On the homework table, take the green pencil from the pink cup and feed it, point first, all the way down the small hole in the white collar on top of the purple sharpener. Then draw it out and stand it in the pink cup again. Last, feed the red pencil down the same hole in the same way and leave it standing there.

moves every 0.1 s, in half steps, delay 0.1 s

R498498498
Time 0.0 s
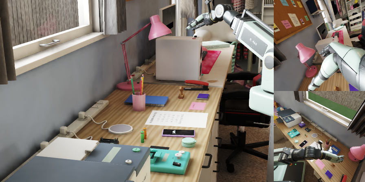C516 R566568786418552523525496597096t515488623i521606624m504606625r487607622e614556726

Rm500498500
Ri498500500m500481499r500489501
Ri496500500m500456485r500458494
Ri495500500m502446462r502437467
Rm502461457r503451448
Ri498500500m502484471r502480459
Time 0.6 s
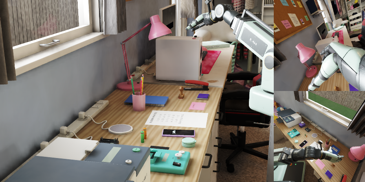C516 R566568786418552523525496597080t515488623i517606624m504559608r488560612e614556726

Rr501497481
Rm500499494r500499493
Ri500499500m500500495r500500495
R490502497501498496500t500503501i500496501
R477508495505494489500t500507501i500494501
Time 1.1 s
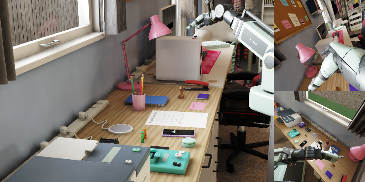C516 R566568786418552523525496597072t515488623i515605624m506543576r490539568e614556726

R453518492507486479500t500510501i500492501
R430530487512478468500t500510500i500490500
R409538484517472457500t500509499i500490497
R398544479520468451500t500509494i500490491
R394548476519466449500t500511488i500491487
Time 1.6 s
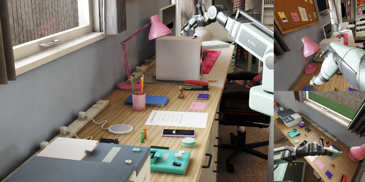C516 R556574784426565518512486598051t515501624i515590624m506544574r490540566e605557728

R393548472519464449500t500511484i500491486
R395550470519464449500t501509488i501491491
R397550467521462449500t501509494i501491497
R401552465521462449500t501509498i501493500
R402552463521462449500t500505499i500495500
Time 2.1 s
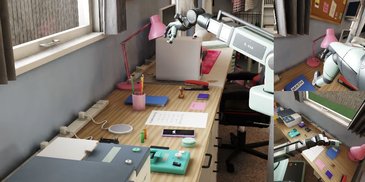C516 R533586778453587514476472593026t516518607i516574608m506544574r490540566e583559729

R404550460521462449500i501496500
R404550460524462450500
R408550458524462450500
R409550456524462450500t501502500
R411548453524460450500t500503499i500496498m500500499r500501499
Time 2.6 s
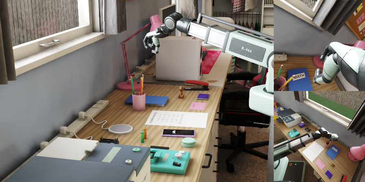C516 R513599770485596522439474575018t516523606i518568608m506544574r490540566e560562726

R411550451524460450500t500500501i499500499m501500500
R415546453524462452500t500500501i499500500m500500501
R421544454524464454500t501501501i500502501m500500501r500500501
R436534460519470463500
R456526470514478472500t500501500
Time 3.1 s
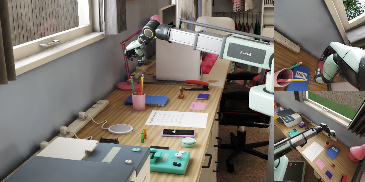C516 R495609760513591540413490549015t517525607i517567608m506544575r490541566e536568718

R473514481508488485500
R489504491503494494500
hold
hold
R500500500500500500500
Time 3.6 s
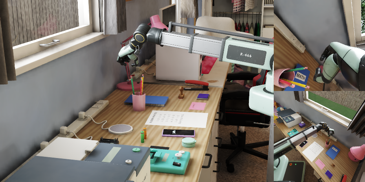C516 R489613756520586548408499539015t517526607i517568608m506544575r490541566e528571714

hold
R500500500500496500500
R500502500500488500500
R500506500500474500500
R500512500500460500500
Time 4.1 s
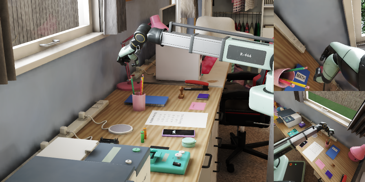C516 R489613756518586548407499537015t517526607i517568608m506544575r490541566e529571714

R502516502500450500500
R504518503500442502500
R504520503500438502500
R505522505500436502500
R505526507500440502500
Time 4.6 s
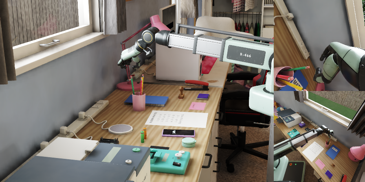C516 R489617757499585552400499499015t517526607i518568608m506544575r490541567e539574722

R505532505500446502500
R504542503500460502500
R504552501
R504550499500492500500
R504540499
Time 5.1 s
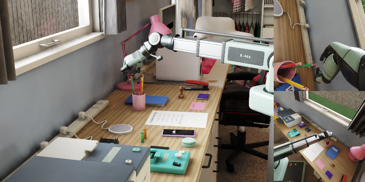C516 R489625758479585549407498463015t517526607i518568608m506544575r490541567e545582732

R504524497
hold
R500502498
hold
hold
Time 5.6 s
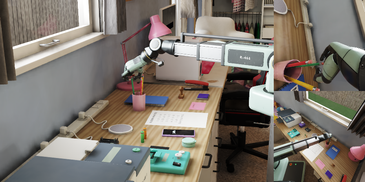C516 R490631758479585548407498463015t517526607i518568608m506544574r490541567e545586732

hold
hold
hold
hold
R498498498
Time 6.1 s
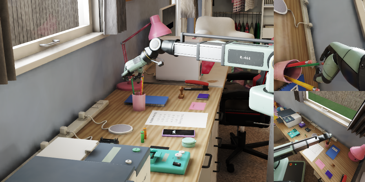C516 R490631758479585548407498463015t517526607i518568608m506544574r490541567e545586732

hold
hold
hold
R502500498t500502500i500498500
R501502496t500505500i500495500
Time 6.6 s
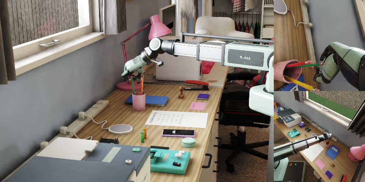C516 R490631758479585548407498463015t517526607i518568608m506544575r490541567e545586732

Ri500495500
Ri500495500
Ri500495500
Rt500502500i500495500
Rt501502500i501495500
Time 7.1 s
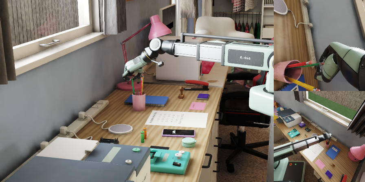C516 R490631757479585548407498463006t517531607i518561608m506543574r490541567e545587732

Rt501503500i501495500
Rt500503500i501495500
Rt500504499i501495499
Ri500499499
Rt500501498i500497498r500500499
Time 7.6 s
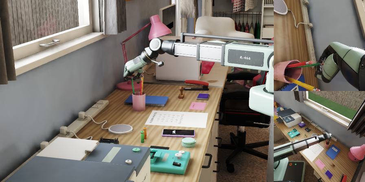C516 R490631757479585548407498463000t518535607i519554609m506543574r490541566e545587732

Rt501505497i501493496m500500498r500500497
Rt501507496i502491495m500500497r500497499
Rr500497499
Rr500497499
Rr500497499
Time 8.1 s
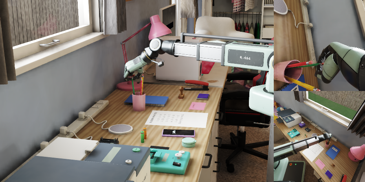C516 R490631758479585548407498463000t518535606i521553608m506543571r490538565e545587732

hold
Rr501498501
hold
hold
hold
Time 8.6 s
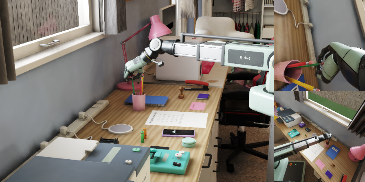C516 R490631758479585548407498463000t518535606i522553608m506543571r491535565e545587732

hold
R500480500
R500458500498500500500
R502428500498500502500
R504410499
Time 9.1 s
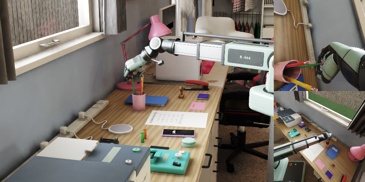C516 R490628758479585548407498463000t518535606i522553608m506543571r491535565e546584732

R504398499499500504500
R501398494
R494416467498494502500
R485436433500488502500
R477460400500484502500
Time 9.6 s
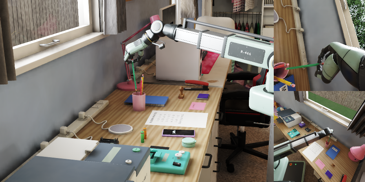C516 R490607756477585547408496462000t518535606i522553608m506543571r491535565e547567732

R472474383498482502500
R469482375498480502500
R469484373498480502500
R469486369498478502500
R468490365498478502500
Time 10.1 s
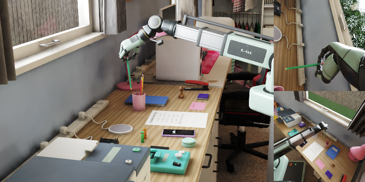C516 R484601731469585543414494450000t518535606i522553608m506543571r491535565e544562715

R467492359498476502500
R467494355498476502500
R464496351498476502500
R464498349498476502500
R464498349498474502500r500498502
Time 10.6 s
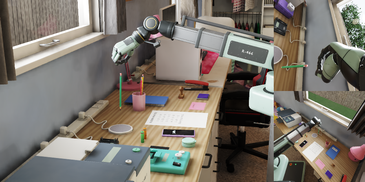C516 R477599699461585536424493435000t518538604i521549605m506543571r491535565e539562694

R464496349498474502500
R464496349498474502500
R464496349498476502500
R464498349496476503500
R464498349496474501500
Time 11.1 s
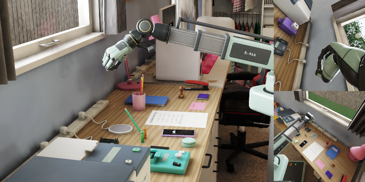C516 R469599665454584528438491422000t518539604i521549605m506543571r491533567e531561672

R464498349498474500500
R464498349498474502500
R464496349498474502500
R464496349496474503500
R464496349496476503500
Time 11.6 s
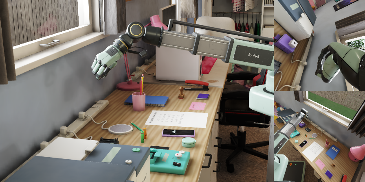C516 R461598630448584517454490412000t518539604i521549605m506543571r491533567e521561650

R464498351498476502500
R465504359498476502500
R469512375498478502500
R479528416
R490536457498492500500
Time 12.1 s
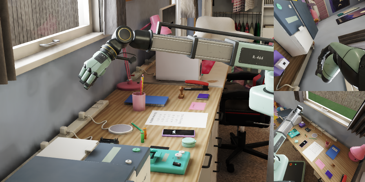C516 R453599597445583507471489405000t518539604i521549605m506543571r491533567e510562627

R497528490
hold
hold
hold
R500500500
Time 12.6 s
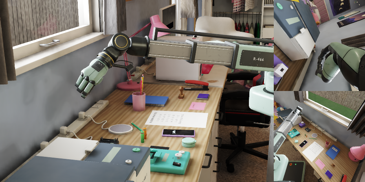C516 R452604592445583504475488404000t518539604i521549605m506543571r491533567e508566623

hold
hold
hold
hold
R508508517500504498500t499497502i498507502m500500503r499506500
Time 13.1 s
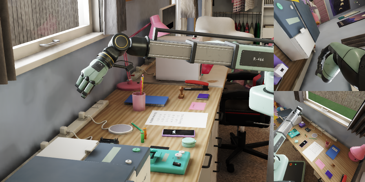C516 R452604592445583504475488404000t518539604i521549605m506543571r491533567e508566623

R517520538497508494500t500494502i498512502
R532540572496514486500t500491502i498514502
R545554597493518481500t500493501i498510501r500503499
R556566616493524479500i498505500r500502499
R561572623491528477500
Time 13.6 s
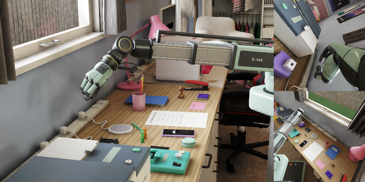C516 R457610603451587506467488406008t518531607i519564608m506543574r490539566e512570632

R565574627493530477500
R567574626491532475500
R569572624491532475500
R571572624491534475500
R575572623491536477500
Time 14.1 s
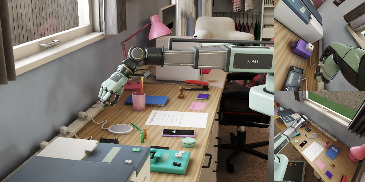C516 R472627631469595508444489418010t518529607i518565607m506543574r490540566e525582653

R579570623491538477500
R581568620489538477500
R581566620489540477500
R578562617489542479500
R575558607489540481500
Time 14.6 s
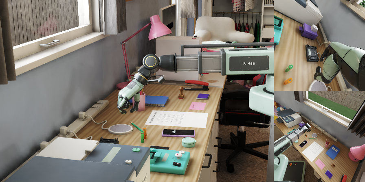C516 R491643659488599505422494438010t518529607i518565607m506543574r490540566e540593673

R559544583492532485500
R542530559494524489500
R520514530
R508506511
hold
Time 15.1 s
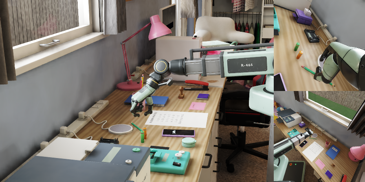C516 R504653676500600500409500458010t518529607i518565607m506543574r490540566e551599685

R498498500500500500500
R498498500
hold
R500502498
R500516498
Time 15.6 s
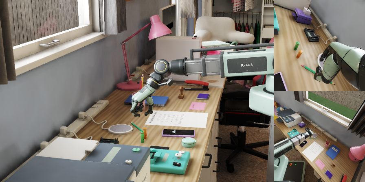C516 R504653677500600500409500459010t518529607i518565607m506543574r490540566e551599685

R498534498
R498552498
R497562496
R497556496
R498544498
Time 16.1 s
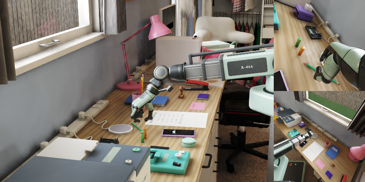C516 R503661676500600500409500458010t518529607i518565607m506543574r490540566e551606685

R500532500
R500526500
R500524500
R500520498
R500512498
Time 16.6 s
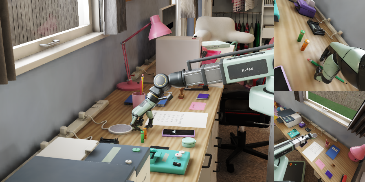C516 R503669676500600500409500458010t518529607i518565607m506543574r490540566e550613685

hold
R498502500
hold
hold
R500500500t500502499i500499500
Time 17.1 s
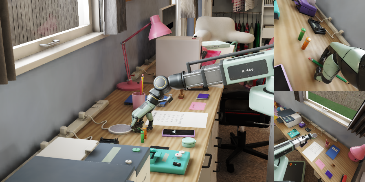C516 R503671676500600500409500458010t518529607i518565607m506543574r490540566e550614685

R500502500t500505499i501495500
Rt500505500
Ri500495500
Ri500495500
Rt500501500i500495500
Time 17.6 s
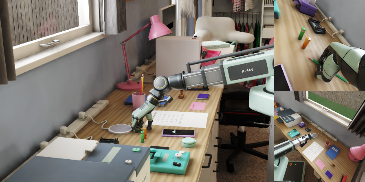C516 R503671676500600500409500458003t518534606i518560608m506543574r490540566e550614685

Rt500502500i501495500
Rt500502500i501495500
Rt500503500i501495500
Rt500500499i500499499
Rt500502497i500497497m500500497r500500497
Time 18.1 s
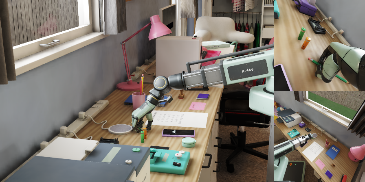C516 R503671676500600500409500458000t518536607i519554609m506543574r490540566e550614685

hold
Rt501504498i501496498m500500497r500500497
Ri501497499m500500497r500500497
Rm500500497
Rm500500497r500500497
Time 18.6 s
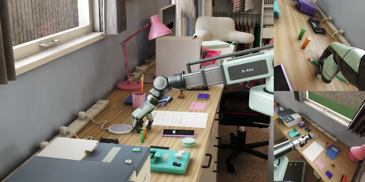C516 R503671676500600500409500458000t518536606i519554607m507544570r490540562e550614685

Rm500500497
R500498498
R500492498i500496498m500501498r500501498
R500484498
R500478500
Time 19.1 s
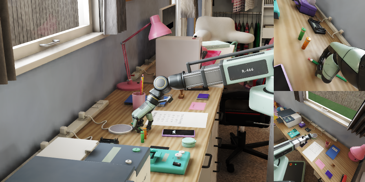C516 R503671676500600500409500458000t518536606i519554608m507544566r490541558e550614685

R500476500
R498476500
R498476500
R498470498
R500462498
